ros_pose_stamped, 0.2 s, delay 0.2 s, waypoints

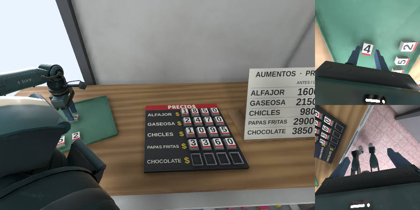R 396 -129 273, 0 0 -100, 0 -100 0, 110. L 228 665 38, 0 0 -100, -65 -76 0, 42. Base. Head 40 40. Camera 94 55 509, 59 49 -64, 64 -77 0
right_pose: {position: {x: 0.3963, y: -0.1289, z: 0.2733}, orientation: {x: -1.000, y: 0.001, z: 0.000, w: 0.001}}
right_gripper: {position: 0.1100}
left_pose: {position: {x: 0.2278, y: 0.6654, z: 0.0378}, orientation: {x: -0.939, y: 0.345, z: -0.002, w: 0.002}}
left_gripper: {position: 0.0418}
base: {forward: 0.0000, left: 0.0000, turn_left: 0.000}
head: {pan: 0.699, tilt: 0.700}

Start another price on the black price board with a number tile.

right_pose: {position: {x: 0.3962, y: -0.1289, z: 0.2734}, orientation: {x: -1.000, y: 0.001, z: 0.000, w: 0.001}}
left_pose: {position: {x: 0.2278, y: 0.6654, z: 0.0288}, orientation: {x: -0.937, y: 0.349, z: -0.002, w: 0.003}}
base: {forward: -0.0003, left: 0.0002, turn_left: 0.001}
